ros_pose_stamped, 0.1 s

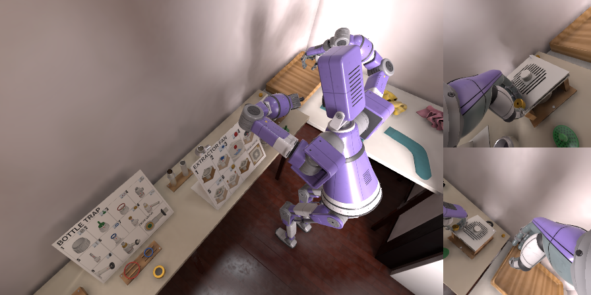R 445 -300 1184, 0 0 -100, 96 30 0, 27, tips 15 26 124, 24 68 125, 6 67 125, -10 40 66. L 448 -63 972, 0 0 -100, -100 3 0, 17, tips 15 -30 124, 23 -63 125, 6 -61 125, -10 -42 56. Base. Camera -111 815 2097, 43 -37 -82, -67 -74 -2
right_pose: {position: {x: 0.4445, y: -0.3004, z: 1.1840}, orientation: {x: -0.593, y: -0.805, z: 0.000, w: 0.001}}
right_gripper: {position: 0.0270}
right_thumb: {thumb_x: 0.0147, thumb_y: 0.0256, thumb_z: 0.1240}
right_index: {index_x: 0.0241, index_y: 0.0678, index_z: 0.1254}
right_middle: {middle_x: 0.0056, middle_y: 0.0674, middle_z: 0.1247}
right_ring: {ring_x: -0.0097, ring_y: 0.0400, ring_z: 0.0661}
left_pose: {position: {x: 0.4476, y: -0.0629, z: 0.9718}, orientation: {x: -0.695, y: 0.719, z: 0.002, w: 0.001}}
left_gripper: {position: 0.0173}
left_thumb: {thumb_x: 0.0151, thumb_y: -0.0296, thumb_z: 0.1240}
left_index: {index_x: 0.0233, index_y: -0.0625, index_z: 0.1248}
left_middle: {middle_x: 0.0058, middle_y: -0.0612, middle_z: 0.1250}
left_ring: {ring_x: -0.0101, ring_y: -0.0422, ring_z: 0.0560}
base: {forward: 0.0000, left: 0.0000, turn_left: 0.000}

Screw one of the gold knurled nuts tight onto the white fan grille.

right_pose: {position: {x: 0.4444, y: -0.3004, z: 1.1838}, orientation: {x: -0.593, y: -0.805, z: 0.000, w: 0.001}}
right_thumb: {thumb_x: 0.0148, thumb_y: 0.0254, thumb_z: 0.1239}
right_ring: {ring_x: -0.0098, ring_y: 0.0398, ring_z: 0.0658}
left_pose: {position: {x: 0.4479, y: -0.0630, z: 0.9720}, orientation: {x: -0.510, y: 0.860, z: 0.001, w: 0.002}}
left_gripper: {position: 0.0028}
left_thumb: {thumb_x: 0.0160, thumb_y: -0.0427, thumb_z: 0.1202}
left_index: {index_x: 0.0224, index_y: -0.0568, index_z: 0.1230}
left_middle: {middle_x: 0.0057, middle_y: -0.0543, middle_z: 0.1221}
left_ring: {ring_x: -0.0101, ring_y: -0.0419, ring_z: 0.0564}
base: {forward: -0.0001, left: 0.0001, turn_left: 0.000}
